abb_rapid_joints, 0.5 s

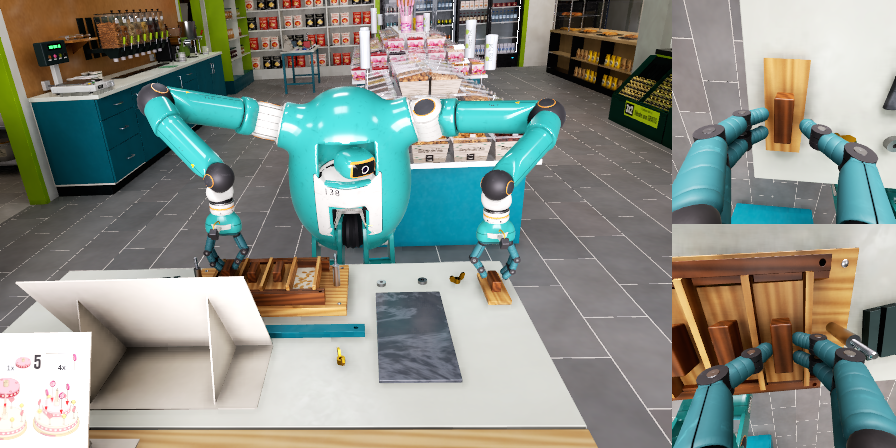R joints 115 82 -121 122 92 -59 147, 389 -310 94, 1 -6 -100, 0 -100 6, 20, tips 0 -21 145, 12 17 147, -12 17 146. L joints 69 88 -72 115 -95 72 -46, 392 372 55, -1 5 -100, 0 -100 -5, 34, tips 0 26 145, 12 -25 147, -12 -25 147. Torso joints 468. Base. Camera 1518 65 696, -91 -7 -40, -5 100 -5
T_ROB_R: MoveAbsJ [115.1,82.1,-120.7,121.7,92.2,-59.4,147.0], vmax, fine, tool0;
T_ROB_R: g_MoveTo 20.4;
T_ROB_R: Set_thumb [0.0,-20.7,145.3];
T_ROB_R: Set_index [11.5,16.7,147.0];
T_ROB_R: Set_middle [-11.5,16.9,146.5];
T_ROB_L: MoveAbsJ [68.5,88.0,-72.4,114.7,-94.7,72.3,-45.8], vmax, fine, tool0;
T_ROB_L: g_MoveTo 33.8;
T_ROB_L: Set_thumb [0.0,26.0,145.2];
T_ROB_L: Set_index [11.5,-24.5,146.9];
T_ROB_L: Set_middle [-11.5,-25.1,146.6];
Set_torso [467.7];
Set_base [0.0,0.0,0.0];

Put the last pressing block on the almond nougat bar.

T_ROB_R: MoveAbsJ [117.4,80.9,-119.4,120.9,94.2,-60.4,123.4], vmax, fine, tool0;
T_ROB_R: g_MoveTo 35.5;
T_ROB_R: Set_thumb [0.0,-27.1,145.6];
T_ROB_R: Set_index [11.5,25.7,146.0];
T_ROB_R: Set_middle [-11.5,25.7,146.8];
T_ROB_L: MoveAbsJ [67.0,86.6,-73.2,113.7,-96.3,70.9,-45.6], vmax, fine, tool0;
T_ROB_L: g_MoveTo 16.5;
T_ROB_L: Set_thumb [0.0,18.3,145.2];
T_ROB_L: Set_index [11.5,-13.3,146.9];
T_ROB_L: Set_middle [-11.5,-15.6,146.6];
Set_torso [469.3];
